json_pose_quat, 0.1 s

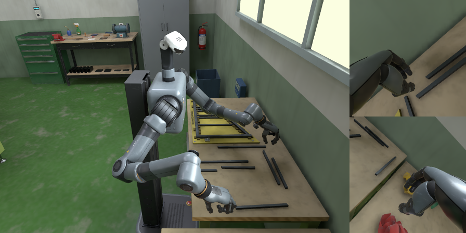R 300 -518 177, 5 1 -100, 98 18 5, 41, tips 17 18 124, 26 76 125, 6 76 125, -13 41 66. L 614 19 103, 6 1 -100, -100 1 -6, 19, tips 17 -29 124, 25 -64 124, 6 -64 125, -13 -40 67. Base. Camera 231 -1091 909, -12 85 -51, 99 12 -4
{"right": {"position": [0.300, -0.518, 0.177], "rotation": [0.015, 0.640, 0.768, 0.021], "gripper": 0.041, "thumb": [0.017, 0.018, 0.124], "index": [0.026, 0.076, 0.125], "middle": [0.006, 0.076, 0.125], "ring": [-0.013, 0.041, 0.066]}, "left": {"position": [0.614, 0.019, 0.103], "rotation": [0.022, -0.703, 0.710, -0.018], "gripper": 0.019, "thumb": [0.017, -0.029, 0.124], "index": [0.025, -0.064, 0.124], "middle": [0.006, -0.064, 0.125], "ring": [-0.013, -0.040, 0.067]}, "base": [0.000, 0.000, 0.000]}

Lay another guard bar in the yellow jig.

{"right": {"rotation": [0.015, 0.640, 0.768, 0.022], "gripper": 0.042, "thumb": [0.016, 0.017, 0.123]}, "left": {"position": [0.628, -0.043, 0.081], "rotation": [0.021, -0.714, 0.699, -0.024], "ring": [-0.013, -0.041, 0.066]}}
